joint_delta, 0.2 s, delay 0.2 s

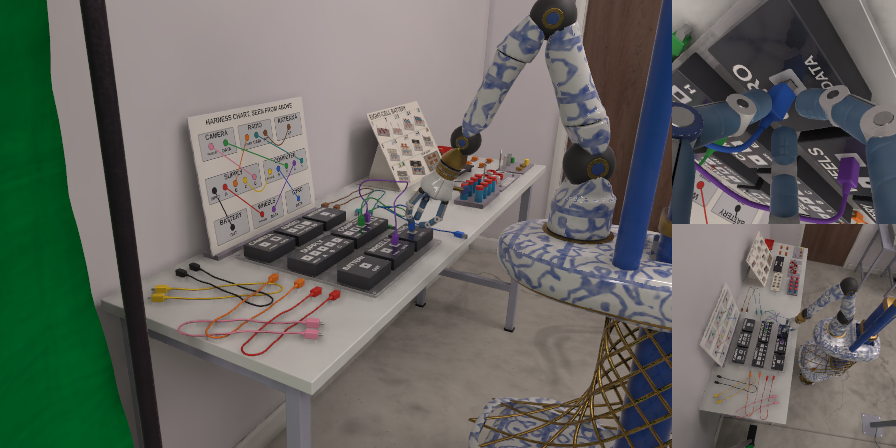R joints -30 15 -18 142 9 -3 -109, 446 67 879, 45 2 -89, -36 92 -17, 19, tips 0 -18 146, 15 8 146, -15 9 146. Torso joints 510. Base. Camera -103 1365 1375, 49 -80 -34, -85 -53 0

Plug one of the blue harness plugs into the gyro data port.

R506530475374537734447499t500501500i500500500m501500500 B500500500
